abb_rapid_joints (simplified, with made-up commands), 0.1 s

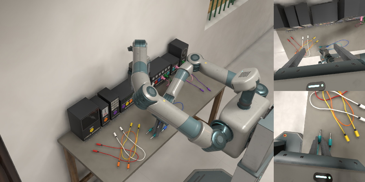R joints 95 -1 -104 104 -95 55 -161, 457 211 16, 1 34 -94, 100 -3 -1, 14. L joints 130 30 -110 81 -57 97 -133, 626 201 356, 0 0 -100, 0 -100 0, 128. Torso joints 626. Base. Camera -281 1228 1580, 48 -54 -69, -73 -68 2
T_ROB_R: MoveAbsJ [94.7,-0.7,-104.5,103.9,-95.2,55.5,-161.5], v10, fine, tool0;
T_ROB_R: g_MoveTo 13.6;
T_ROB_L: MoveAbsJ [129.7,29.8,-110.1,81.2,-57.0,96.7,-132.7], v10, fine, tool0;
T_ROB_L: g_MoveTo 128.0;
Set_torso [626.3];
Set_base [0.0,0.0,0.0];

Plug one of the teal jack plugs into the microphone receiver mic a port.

T_ROB_R: MoveAbsJ [94.7,-0.8,-104.5,103.8,-95.2,55.5,-161.5], v10, fine, tool0;
T_ROB_R: g_MoveTo 0.0;
Set_base [-0.1,0.0,0.0];
